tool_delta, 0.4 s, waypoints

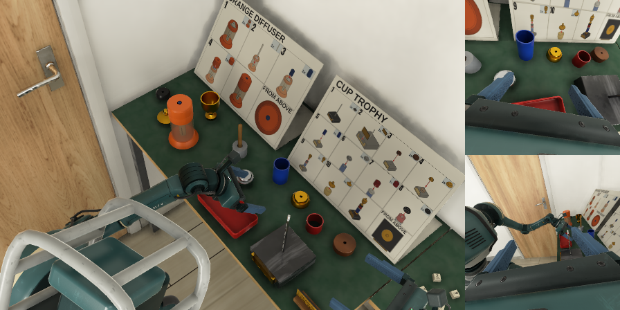R 225 923 402, -75 7 66, 66 5 75, 110. L 50 1184 772, 69 68 26, 35 0 -94, 110. Base. Camera 2021, 0 80 60, 100 0 0

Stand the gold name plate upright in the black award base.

R500500500 L501500500 B513468513
